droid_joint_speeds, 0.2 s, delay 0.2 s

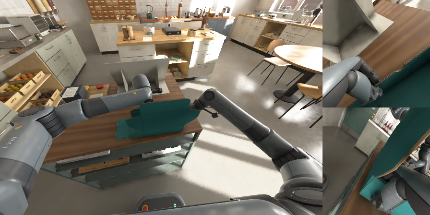R joints 22 53 -23 111 96 -76 -55, 485 -161 893, -1 14 -99, -4 99 14, 4, tips 17 39 121, 25 59 123, 6 60 123, -14 62 120. L joints 68 41 -72 97 57 -80 76, 597 36 914, -29 -2 -96, -95 -8 29, 0, tips 16 -37 123, 24 -51 124, 6 -51 123, -13 -51 120. Torso joints 659. Base. Camera 127 -8 1414, 69 -6 -72, -9 -100 0

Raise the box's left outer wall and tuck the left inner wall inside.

[-0.04, 0.03, 0.03, 0.06, 0.01, 0.01, 0.01, 1.00, 0.000, 0.000, 0.000, 0.000, 0.000, 0.000, 0.000, 0.000, 0.000, 0.000, 0.000, 0.000, 0.00, 0.02, 0.00, 0.06, -0.01, -0.02, 0.04, 0.72, 0.014, 0.106, 0.019, 0.003, -0.034, 0.010, 0.000, -0.022, 0.008, -0.004, -0.027, 0.011, 0.001, 0.000, 0.000, 0.00]
